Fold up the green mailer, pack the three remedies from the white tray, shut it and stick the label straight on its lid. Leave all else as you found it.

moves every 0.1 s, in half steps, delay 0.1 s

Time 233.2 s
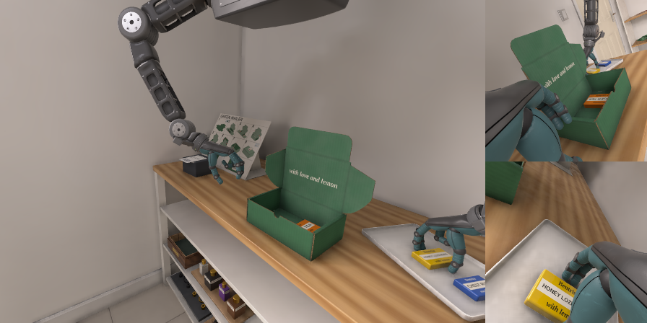C516 R624592378500600500478500597068t515505624i524588625m506588625r490540566e614461331 L489565433532593481406534505047t515484624i523422625m506422626r490460566e413451466

hold
R500500500m500501500
hold
R500498500
hold
R500496500
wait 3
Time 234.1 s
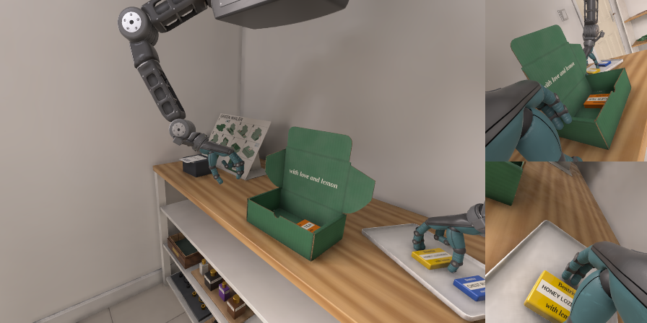C516 R624592378500600500478500597069t515505624i524588625m506589625r490540566e614460331 L489565433532593481406534505047t515484624i523422625m506422626r490460566e413451466

Rt500506500i500494500m500495500
hold
Rt500506500i500494500m500495500
Rt500505500i500495500m500495500
Rt500504500i500495500m500495500
Rt500504500i500495500m500495500
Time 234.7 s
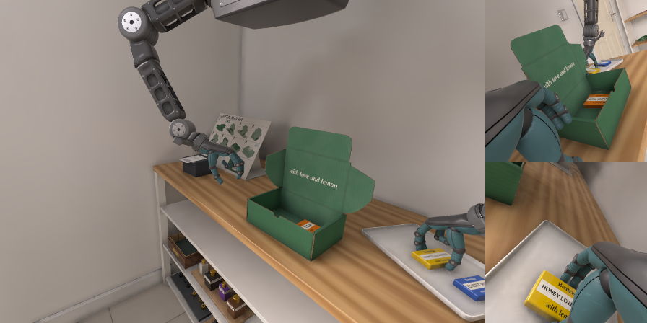C516 R624592378500600500478500597055t515512624i524581625m506583625r490540566e614460330 L489565433532593481406534505047t515484624i523422625m506422626r490460566e413451466

Rt500504500i500495500m500495500
Rt500499500i500501500m500495500
Rt500503500i499499500m500499500
Rt500509499i499497500m500498499r500500499
Rt501514499i499494500m500496499r500500497
Rt501514498i500494499m500495498
